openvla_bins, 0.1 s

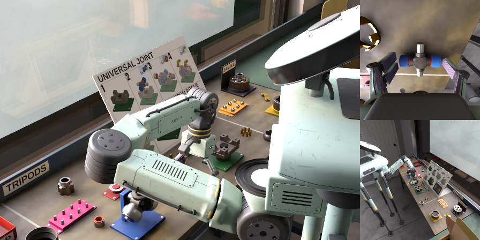R 44 174 1446, -7 91 40, 82 28 -50, 104. Base. Camera 876, 0 -87 -49

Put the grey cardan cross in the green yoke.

128 129 129 128 128 128 221 128 128 128
